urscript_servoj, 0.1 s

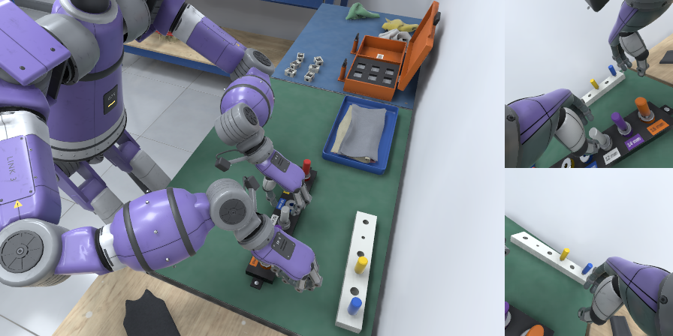R joints 77 47 -58 100 36 -67 49, 598 -205 102, 7 0 -100, 100 0 7, 34, tips 15 22 124, 24 71 125, 7 72 126, -10 40 66. L joints 80 14 -71 101 17 -93 72, 525 -47 96, 8 0 -100, -100 0 -8, 35, tips 15 -22 124, 24 -72 125, 6 -72 125, -10 -40 66. Torso joints 436. Base. Camera 648 -516 731, -27 63 -73, 92 40 0
servoj([1.3489, 0.8173, -1.0096, 1.7415, 0.6252, -1.1706, 0.8539]) # right
rq_move(163) # right
set_thumb([0.015, 0.022, 0.124]) # right
set_index([0.024, 0.071, 0.125]) # right
set_middle([0.007, 0.072, 0.126]) # right
set_ring([-0.010, 0.040, 0.066]) # right
servoj([1.4014, 0.2391, -1.2474, 1.7661, 0.2965, -1.6152, 1.2537]) # left
rq_move(162) # left
set_thumb([0.015, -0.022, 0.124]) # left
set_index([0.024, -0.072, 0.125]) # left
set_middle([0.006, -0.072, 0.125]) # left
set_ring([-0.010, -0.040, 0.066]) # left
set_torso([0.436])
set_base([0.000, 0.000, 0.0000])

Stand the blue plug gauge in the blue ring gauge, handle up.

rq_move(164) # right
set_middle([0.007, 0.071, 0.126]) # right
servoj([1.4088, 0.2374, -1.2392, 1.7735, 0.3045, -1.6290, 1.2490]) # left
set_index([0.024, -0.071, 0.125]) # left
set_middle([0.006, -0.071, 0.125]) # left
set_ring([-0.010, -0.041, 0.066]) # left
